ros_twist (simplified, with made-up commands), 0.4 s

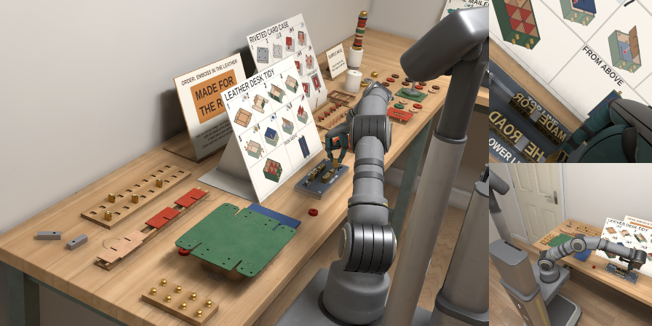R 303 -467 61, -19 7 -98, 98 -4 -19, 3, tips 14 28 104, 13 50 105, 6 38 53. Base. Camera -196 1185 887, 38 -80 -46, -87 -48 12

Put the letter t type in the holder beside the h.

twist: {linear: {x: -0.001, y: -0.001, z: -0.021}, angular: {x: 0.00, y: 0.00, z: 0.00}}
gripper: {position: 0.000}
thumb: {thumb_x: 0.000, thumb_y: 0.000, thumb_z: 0.000}
index: {index_x: 0.000, index_y: 0.000, index_z: 0.000}
middle: {middle_x: 0.000, middle_y: 0.000, middle_z: 0.000}
cmd_vel: {linear: {x: 0.000, y: 0.000}, angular: {z: 0.000}}
